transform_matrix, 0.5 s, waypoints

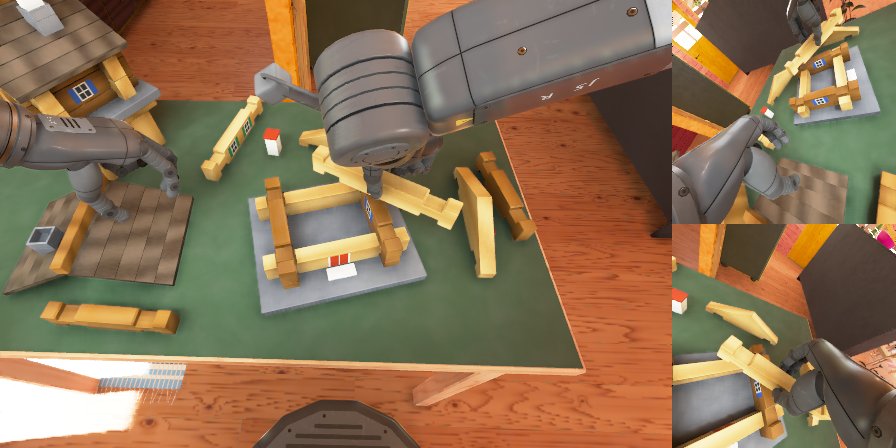R 455 -51 117, 0 0 -100, 89 -47 0, 18, tips 15 31 124, 23 63 125, 6 63 125, -11 43 56, -22 42 51. L 419 257 119, 0 0 -100, -70 71 0, 48, tips 15 -16 124, 24 -78 125, 7 -78 125, -9 -40 66, -21 -39 59. Base. Camera 161 4 457, 55 1 -83, 2 -100 0
right matrix: 0.465 0.885 -0.003 0.455 0.885 -0.465 -0.004 -0.051 -0.005 0.000 -1.000 0.117; gripper: 0.018; thumb: 0.015 0.031 0.124; index: 0.023 0.063 0.125; middle: 0.006 0.063 0.125; ring: -0.011 0.043 0.056; little: -0.022 0.042 0.051
left matrix: -0.710 -0.705 -0.002 0.419 -0.705 0.710 -0.001 0.257 0.002 0.000 -1.000 0.119; gripper: 0.048; thumb: 0.015 -0.016 0.124; index: 0.024 -0.078 0.125; middle: 0.007 -0.078 0.125; ring: -0.009 -0.040 0.066; little: -0.021 -0.039 0.059
base: 0.000 0.000 0.000

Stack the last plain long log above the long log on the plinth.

right matrix: -0.036 0.999 -0.001 0.480 0.999 0.036 -0.002 0.003 -0.002 -0.001 -1.000 0.117; gripper: 0.002; thumb: 0.017 0.055 0.115; index: 0.022 0.052 0.121; middle: 0.006 0.052 0.120; ring: -0.011 0.043 0.055
left matrix: -0.709 -0.705 -0.002 0.419 -0.705 0.709 -0.001 0.257 0.002 0.000 -1.000 0.119; ring: -0.009 -0.040 0.065
